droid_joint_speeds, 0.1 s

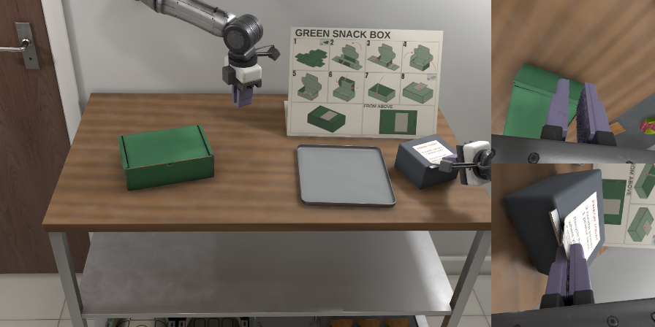R joints -33 49 -66 61 -122 -68 76, -29 -421 91, 80 32 -50, 46 19 86, 0. L joints 41 24 -125 120 21 -78 -123, 112 85 181, 0 0 -100, -89 -45 0, 12. Torso joints 719. Base. Camera -1097 141 903, 79 -5 -61, -4 -100 2

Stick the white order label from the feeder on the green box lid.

[-0.17, 0.23, 0.04, 0.41, 0.11, 0.02, -0.19, 1.00, -0.01, 0.00, 0.00, 0.00, 0.00, 0.00, 0.01, 0.87, -0.001, 0.000, 0.000, 0.00]
